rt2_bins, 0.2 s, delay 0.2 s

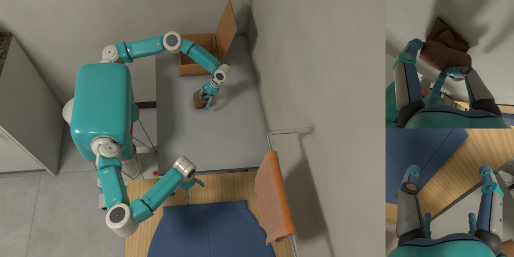R 378 -396 144, 0 0 -100, 0 100 0, 126, tips 0 -73 123, 72 0 123, 0 72 123, -72 0 123. L 516 123 68, -40 -1 -92, 92 1 -40, 0, tips 0 -1 117, 68 0 123, 0 -14 125, -68 0 123. Camera 379 -842 1429, 4 50 -87, 100 -8 -1

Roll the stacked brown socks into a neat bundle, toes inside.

0 128 128 128 128 128 128 0 128 128 128 128 128 128 128 128 128 128 128 128 137 128 120 128 128 128 255 128 128 128 128 128 128 128 128 128 128 128 128
